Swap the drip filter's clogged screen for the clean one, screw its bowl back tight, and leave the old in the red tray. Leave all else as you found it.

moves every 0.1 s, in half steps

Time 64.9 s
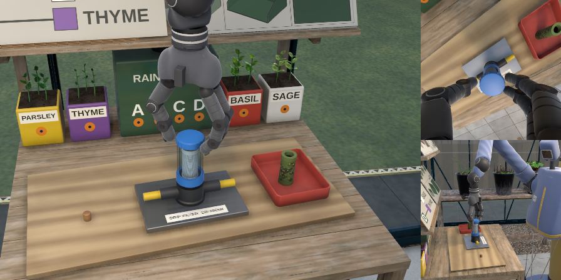C532 R492618444500600500594499466055t500460676i515538678m485538678e591478429

R498496496502394502500
R498496494500396502500e485476463
R500496496500396500500
R500498496500410500500e487490479
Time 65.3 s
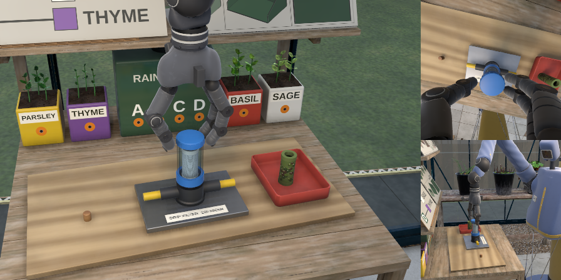C532 R492618444500600500587500550055t500460676i515538678m485538678e588472419

R500498498500436500500e505510516
R500500498500464500500e512520531
R500498498500486500500
hold
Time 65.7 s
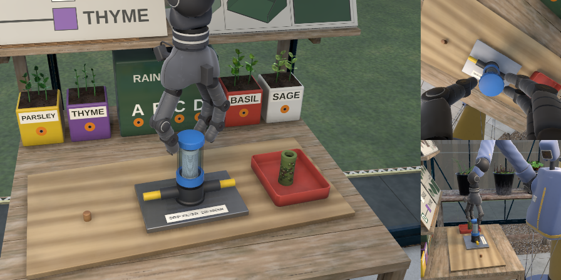C532 R492618444500600500573500569055t500460676i515538678m485538678e589473422

hold
hold
hold
Rt500504500i500496500m500496500
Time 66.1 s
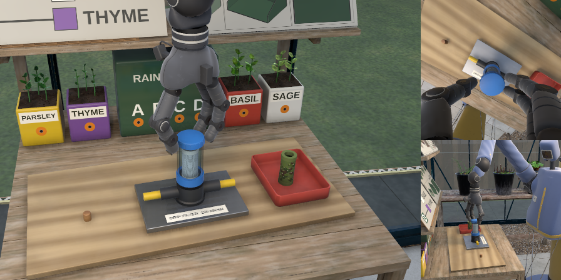C532 R492618444500600500573500569055t500460676i515538678m485538678e589473422

hold
R498498498t500504500i500496500m500496500
Rt500504500i500496500m500496500
Rt500504500i500496500m500500501
Rt500504500i500496500m500501500
Ri500497499m500497499
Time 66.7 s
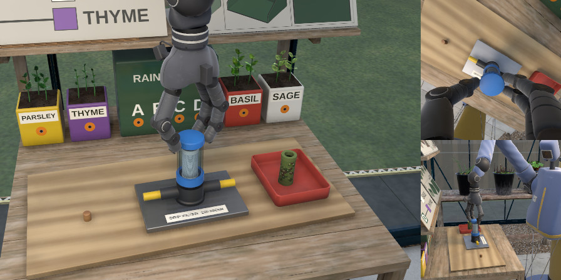C532 R492618444500600500573500568045t500466676i515533678m485535678e589473422

Rt500512497i500491498m500489498
Rt500521493i500483495m500482496
Rt500523492i500481495m500481495
R498498498500502500500t500524492i500480495m500481495
R498498498500516500500m500481495e511522537
R498498498500536500500e520534554
